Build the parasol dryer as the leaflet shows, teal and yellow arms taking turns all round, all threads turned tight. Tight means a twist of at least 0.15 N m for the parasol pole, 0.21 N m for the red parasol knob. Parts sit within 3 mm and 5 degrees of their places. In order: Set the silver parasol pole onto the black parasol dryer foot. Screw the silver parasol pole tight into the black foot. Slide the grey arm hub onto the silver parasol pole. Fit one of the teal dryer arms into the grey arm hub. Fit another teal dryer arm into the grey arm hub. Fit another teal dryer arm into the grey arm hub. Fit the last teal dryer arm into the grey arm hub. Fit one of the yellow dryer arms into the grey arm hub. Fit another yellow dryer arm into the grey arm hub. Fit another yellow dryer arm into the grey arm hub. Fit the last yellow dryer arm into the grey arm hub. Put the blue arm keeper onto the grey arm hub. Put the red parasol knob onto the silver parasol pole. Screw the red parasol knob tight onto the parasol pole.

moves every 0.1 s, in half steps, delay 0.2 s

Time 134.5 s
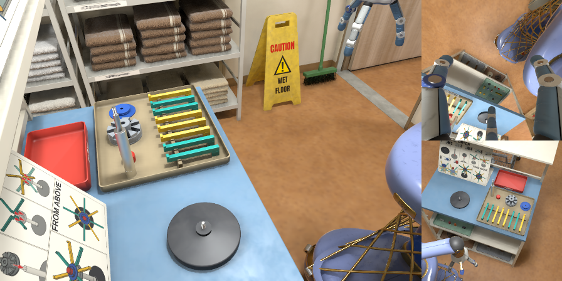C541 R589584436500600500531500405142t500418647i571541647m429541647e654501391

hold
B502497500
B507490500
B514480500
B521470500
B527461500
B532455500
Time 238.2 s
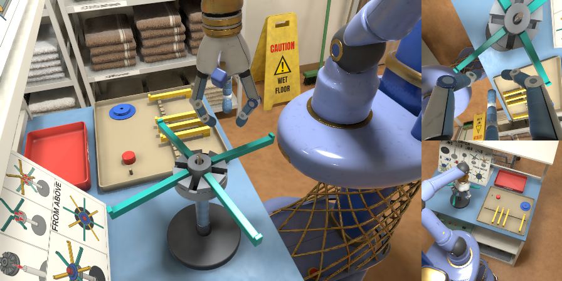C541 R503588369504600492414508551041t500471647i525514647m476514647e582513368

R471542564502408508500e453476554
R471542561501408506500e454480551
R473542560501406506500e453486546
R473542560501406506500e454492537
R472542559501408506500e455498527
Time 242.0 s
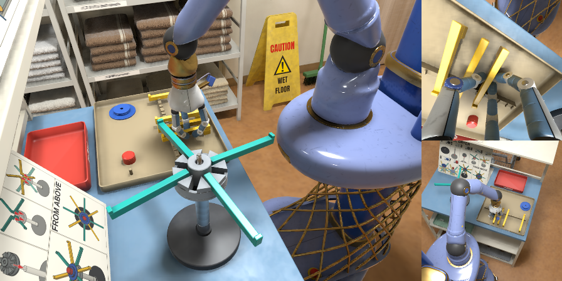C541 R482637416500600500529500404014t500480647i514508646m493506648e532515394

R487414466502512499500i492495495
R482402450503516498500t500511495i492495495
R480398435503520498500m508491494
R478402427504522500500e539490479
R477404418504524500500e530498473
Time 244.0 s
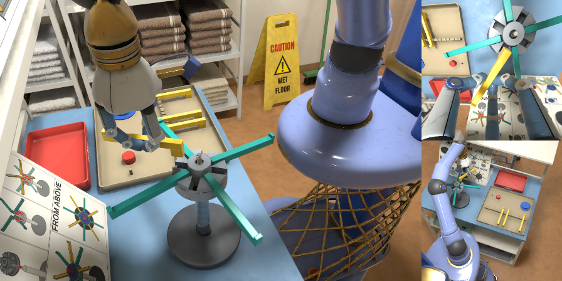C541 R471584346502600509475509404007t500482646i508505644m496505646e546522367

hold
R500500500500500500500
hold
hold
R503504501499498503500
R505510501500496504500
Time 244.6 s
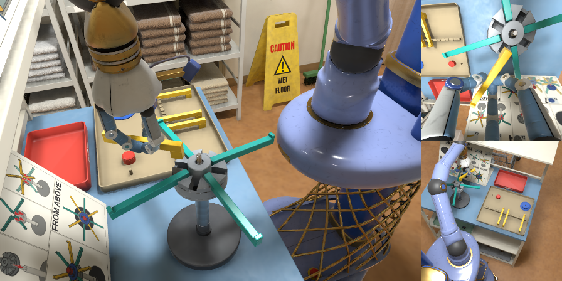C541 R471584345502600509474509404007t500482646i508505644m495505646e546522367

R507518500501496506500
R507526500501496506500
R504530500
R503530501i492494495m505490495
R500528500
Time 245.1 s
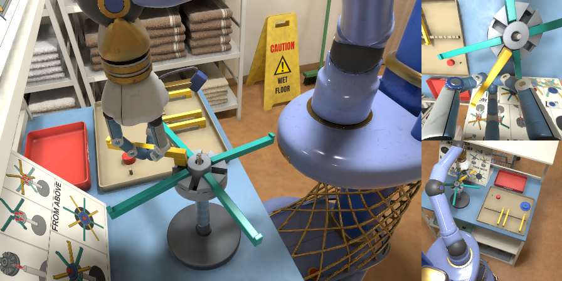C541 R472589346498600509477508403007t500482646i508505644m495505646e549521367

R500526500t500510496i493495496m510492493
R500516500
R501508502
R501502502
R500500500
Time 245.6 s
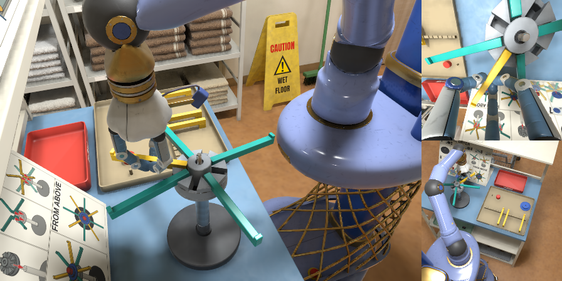C541 R472595345498600509477508403007t500482647i508505644m496505646e550522366

hold
hold
Rt500508497i495496497m507493495
R500500500500498500500t500503499i498499499m503498498
Rt500499500i501500500m499500500
Rt500499500i501501500m499501500
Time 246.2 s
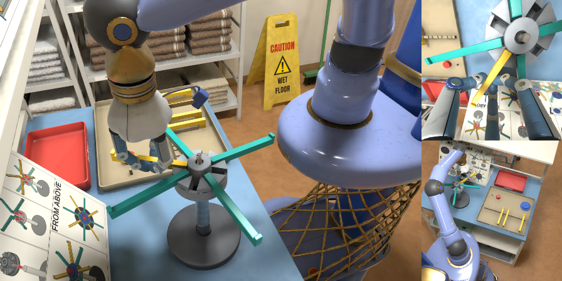C541 R472595345498600509477508403007t500482647i508505644m495505646e550522366

Rt500498500i502501500m498501500
Rt500498500i502501500m498501500
Rt500495500i506503501m493503500
Ri507503501m488505500
Rt500502499i504501501m492502500
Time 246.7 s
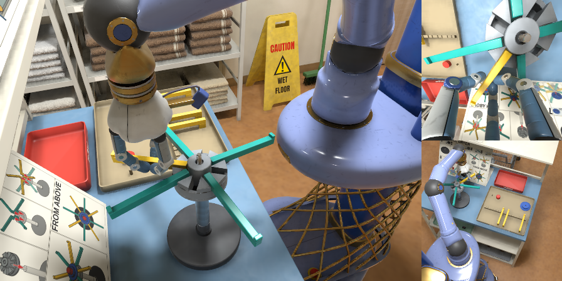C541 R472595345498600509478508403013t500479647i510507644m493507646e550522366

R500488500t500498499i507503501m491503500
R501474502t500494499i509505501m491504500
R500452512t500495500
R497432527500498500500m495503501
R498446564499492498500e511468533
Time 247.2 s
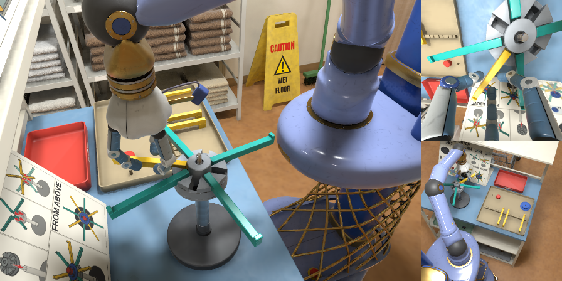C541 R472593346498600509478508403032t500474646i519511646m480511646e550521366

R500478602499486498500e515460545
R503508622496482498500e514460555
R503526626496480498500
R505542622498480497500
R508550619499478498500
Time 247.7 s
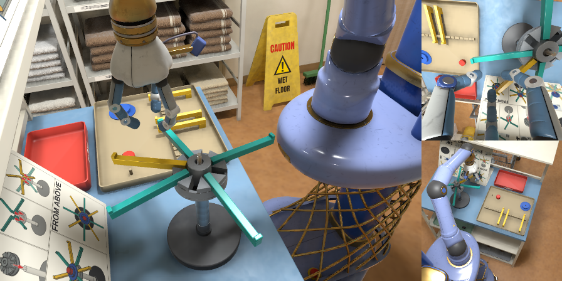C541 R472584365498600507486507401040t500472646i524514646m476514647e553512377

R509556613499476498500
R511564612499476498500e484492533
R511570605497478499500e478500525
R513576604497478499500e468504524
R513580600497478499500
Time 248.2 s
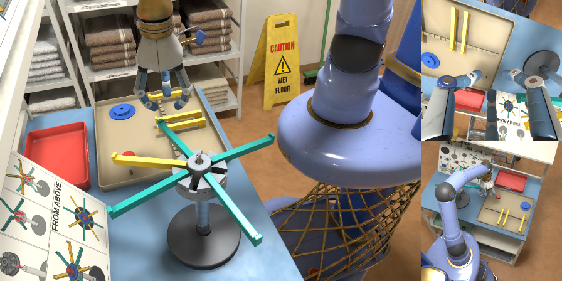C541 R474598396499600504507504400040t500472646i524514646m476514647e551507389

R514584594499480498500
R513582576499484498500
R511576558500488500500
R506558538499492503500
R505542520
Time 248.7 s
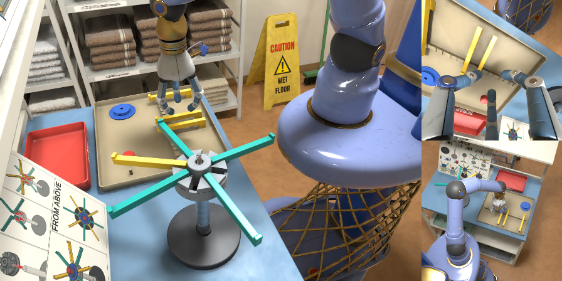C541 R478620420501600500526500403040t500472646i524514646m476514647e539510396

R502524508500498500500
R500512500
hold
R500500500
hold
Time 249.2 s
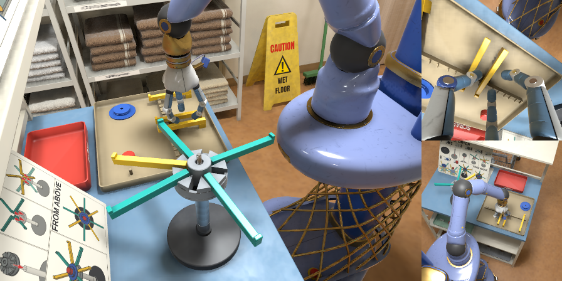C541 R478630426500600500530500405040t500472646i524514646m476514647e533513398

hold
R500500500
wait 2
R502508499t500504500i497498500m504498500
R502518499500502500500t500505500i496498500m505497500e490510492
R502530499t500505500i496498500e482516492
R502538499t500505500i496498500m505497499e477516497
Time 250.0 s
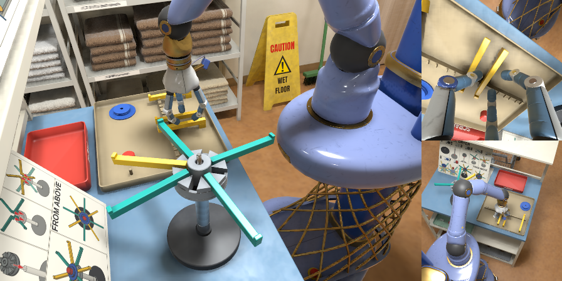C541 R479631426500600500530500405037t500474646i523513646m477513647e532514398

R501528502t500505500i496498500m505497499e484512500
R501514502t500505500i496498500m505497500
R500504500t500505500i496498500
R500502500t500505500i496497500m504498500
Rt500502500i496497500m505497500
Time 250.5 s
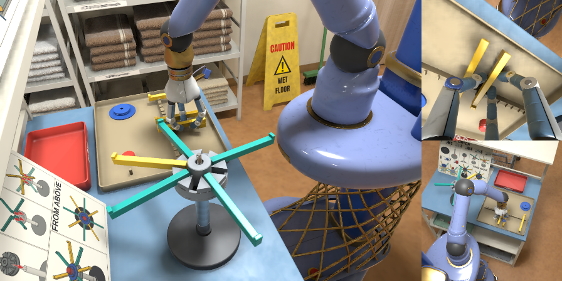C541 R479638426500600500529500404022t500482646i517510646m484509647e528517397

Rt500499500i496497500m500499500
Ri498498500
Rt500506498i496497498m505496497
R500498500t500511496i493495496m510493495
R500490500t500513495i490493494m513492493
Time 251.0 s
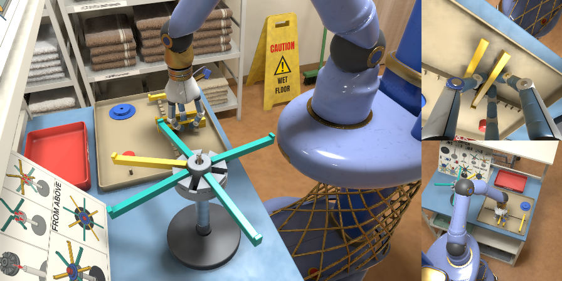C541 R479638426500600500529500404017t500482647i513508647m486509647e528517397

R499476498m509492494
R498456492i495493496m504492497
R497436483500496500500t500511495i497493497m501492498
R495418464500488500500
R493408446501482502500i498492497m501491497e562466491
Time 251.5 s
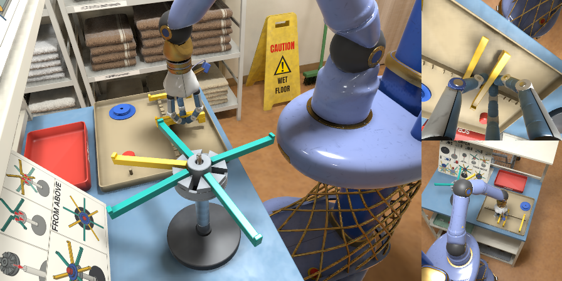C541 R479631425500600500529500404008t500484647i508507644m494507644e531515397

R493406430501478502500e564468490
R491406419501474502500
R493412414501470502500
R496416407500468500500t500512494i499492498m500491498
R499424401500468500500
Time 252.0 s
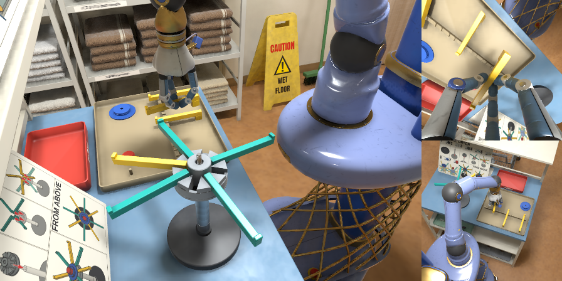C541 R477607408498600501547502412008t500484647i508507644m493507644e547506396

R500428398501466502500t500511495i494494496m506494496
R502432394501466502500
R506438392501466502500e513502478
R508446388501466502500e509506472
R510450384501464502500e505510469
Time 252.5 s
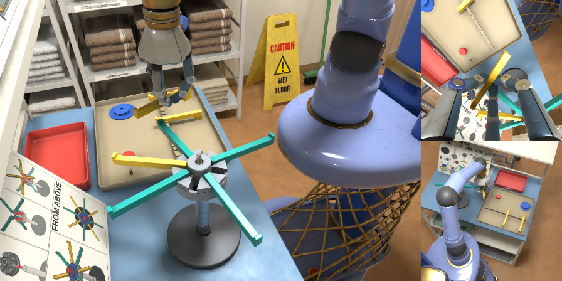C541 R477588382495600501571504429008t500484647i508507644m494507644e556503396

R515458384501466502500e500512465
R518464382501468502500
R523474382501470502500
R525484382501470502500
R530498382501474502500
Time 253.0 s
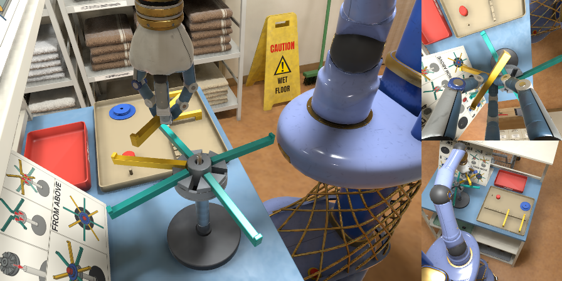C541 R480576352493600502588507454008t500484647i508507644m494507644e557505388

R531512388500478500500
R528526411500484500500e499528452
R524536435500488500500m505492496
R515536463
R507528484
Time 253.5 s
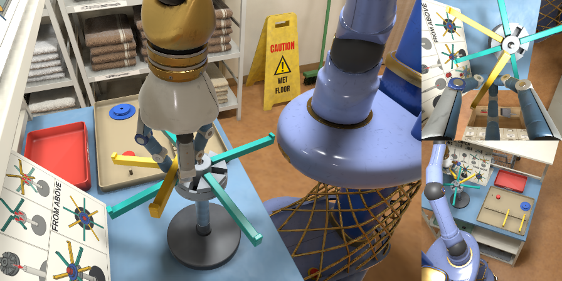C541 R488578324492600503596509473008t500484647i508507644m494507644e556512375

R502518496
R500508500
hold
hold
hold
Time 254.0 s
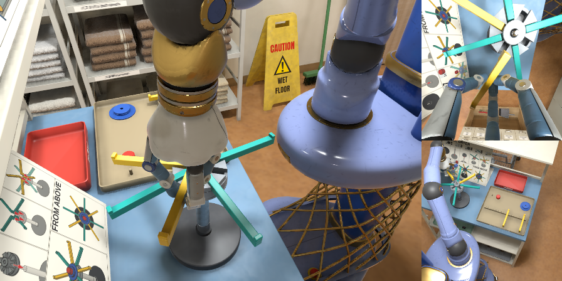C541 R489584320491600502596509474008t500484647i508507644m494507644e556514371

hold
R500500500
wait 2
R500502504499498503500
R502506508
R503512512498498504500
R502518515498496504500
R503522512498496504500
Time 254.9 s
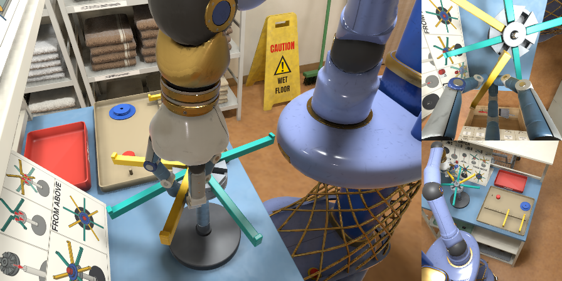C541 R489585321490599501596510475008t500484647i508507644m494507644e557514372

R503526505
R501528502
R500526500
R500524500
R500520500
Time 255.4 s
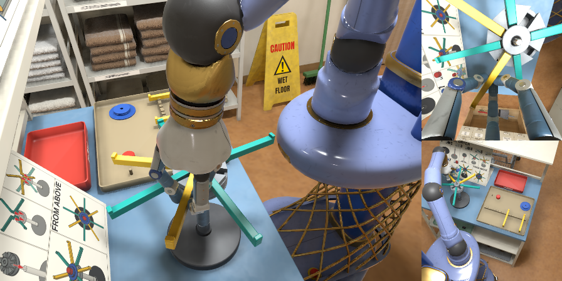C541 R489592323488599500597512477008t500484647i508507644m494507644e558512374

R500512500
R500506500
hold
Ri495493496m504491496
hold
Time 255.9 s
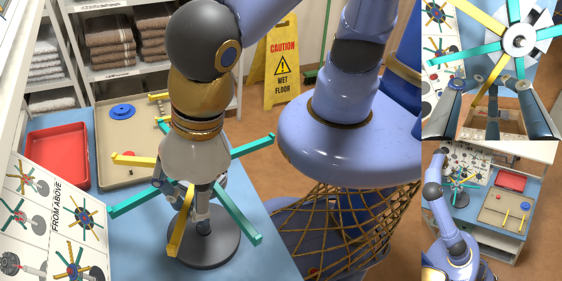C541 R489595323488599500597512477008t500484647i508507644m494507644e558513373

hold
Rt500506497i498496498m502496498
R501500502500498500500t500501500i500500501m501500500
Rt500499500i501501500m499501500
R500498500t500499500i502501500m498501500
Rt500498500m498501500
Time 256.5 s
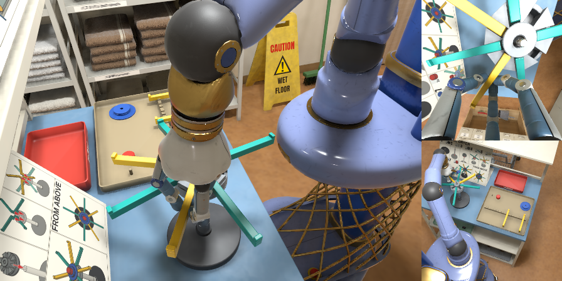C541 R490595323488599500597512478009t500483647i508507645m493507644e558513373

Rt500498499i503501500m497501500
Rt500495499i507503501m492503501
Rt500496499i508503501m491503501
Rt500501500i505501502m494501502
R500492500t500497500i507502501m493502501
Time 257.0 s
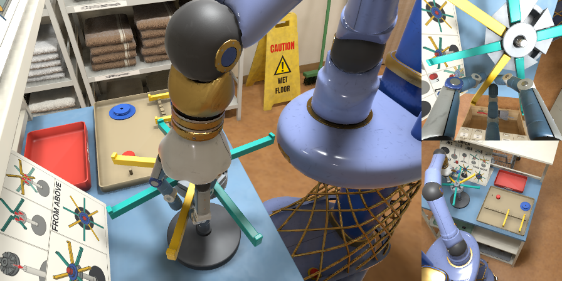C541 R490595323488599500597512478017t500479647i512509645m489509645e558513373

R500478500500502500500t500494500i508504501m492503501
R500454507500504500500
R498432515500506500500m495502500e510488517
R494430545499510498500e514478531
R494448583499516498500i501500500
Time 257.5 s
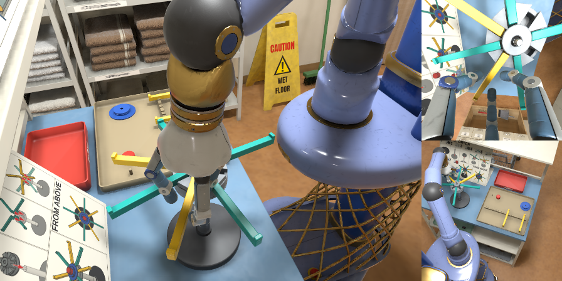C541 R490590324488599500597512477037t500473647i523514647m478513646e558512375

R489474611499522498500
R488496621498526497500
R489516618498528497500
R489526618500530496500
R491534617500530496500
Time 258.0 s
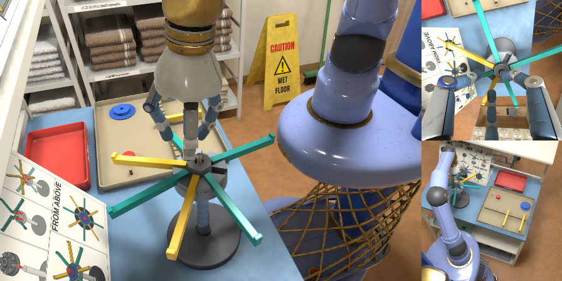C541 R488580345489599499592510461041t500472647i524514647m475514646e562504388

R489540614498530497500
R489546614498532497500
R488548609500534496500e492500510
R487552608500534496500
R487556608501532497500
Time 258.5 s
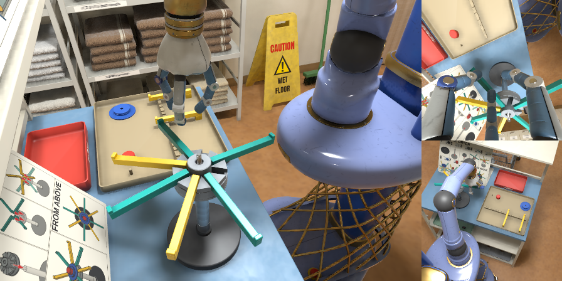C541 R485590376493600499578505437041t500472647i524514647m475514646e562500400

R486558606501532497500
R485558604501532497500
R482560604501530497500
R482564604501528497500e434528486
R482566599501528497500
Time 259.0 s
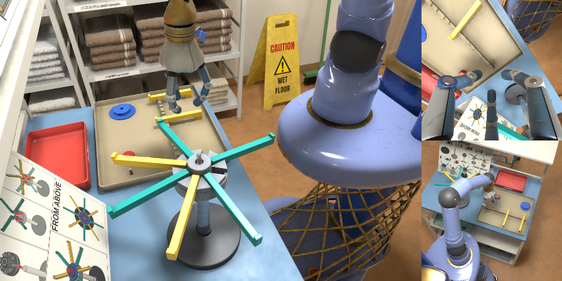C541 R482605404496600500556502417041t500472647i524514647m475514646e555502400

R482568595501526497500
R484564582500520500500
R487556564500514500500
R490542538502510499500
R493532520
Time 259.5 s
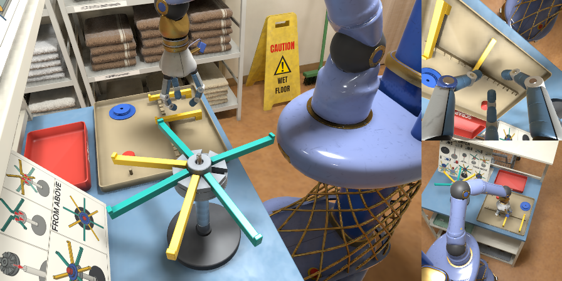C541 R477622430500600499535500406041t500472647i524514647m475514646e535511400

R498520508501504502500
R501510502
hold
R500500500
hold
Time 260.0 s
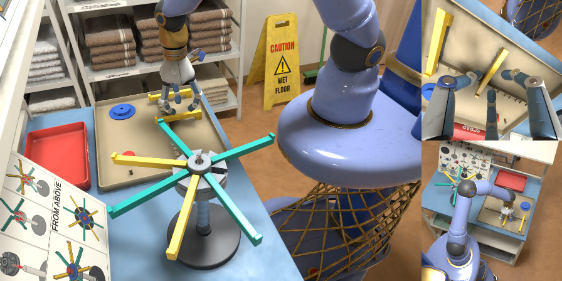C541 R476630435500600500530500404041t500472647i524514647m475514646e528515401

hold
hold
R500508500t500504500i497498500m503499500e493506492
R502518499t500505500i496497500m504498500
R502532499t500505500i496497500
R501538502t500505500i495497500m504498500
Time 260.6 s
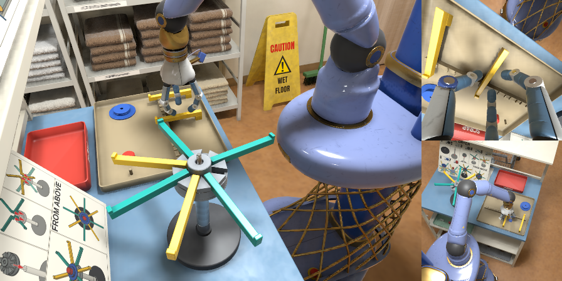C541 R476631435500600500529500404038t500474647i523513647m476514646e528516401

R501528502t500505500i495498500m504498500
R500514500t500505500i495498500m504498500
R500504500t500505500i495497500m504498500
Rt500505500i495497500m504498500
Rt500505500i495497500m504498500
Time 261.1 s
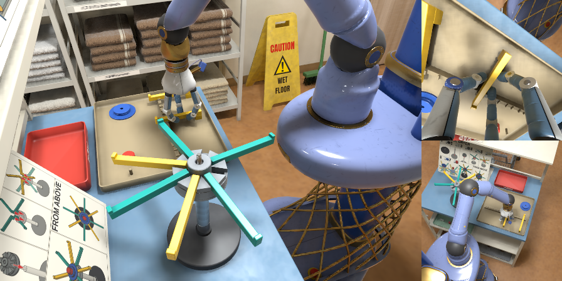C541 R476638435500600500530500404023t500482647i516510647m482511646e524519401

Rt500500499i500499499m504497500
Rm504497500
Rt500500499m505496500
Rm505496500
R500490500t500501500m505496499
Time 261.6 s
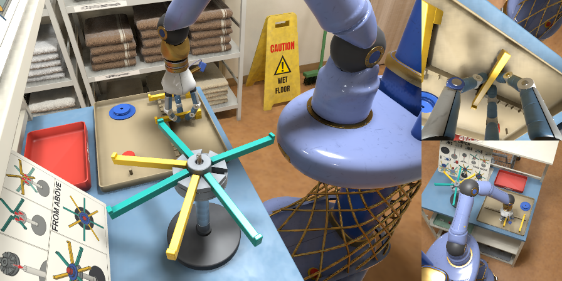C541 R476638435499600500530500404017t500482647i514508646m487509647e524519401

R501478497500502500500m506495499
R502460492500510500500m506495499
R505442481499522498500i500501500m506495498
R511430461501540497500t500506497i496498498m505496496e551474465
R516426441501554497500t500510496i492495496m508494494e561474454
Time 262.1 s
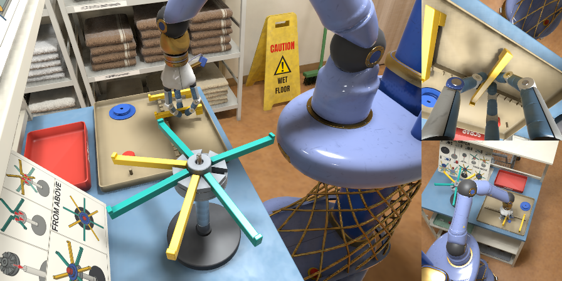C541 R476632434499600500525500403014t500481647i515508646m492506648e527517401

R519426423501564497500t500513494i488493494m511491491
R522428419500570496500i492495496m509490493
R523434417500576496500i495496497
R523436417501580495500t500510495m506489494e559490458
R524438416501582495500i496496497e555498456
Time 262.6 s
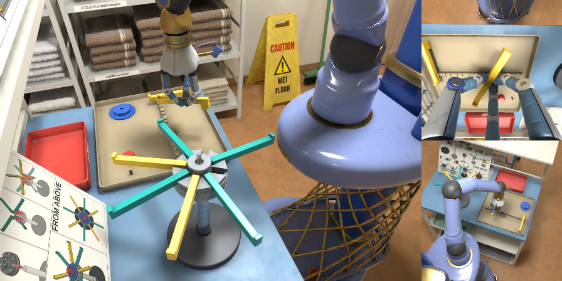C541 R481613417501600500472500404008t500483647i509506644m496506646e543509391

R524440416501582495500e551502456
R523440417501580495500e547506458
R522442415503580493500t500511495i497495498m505488495e542512454
R522442412503578493500e540518450
R525442409503578493500e539522449
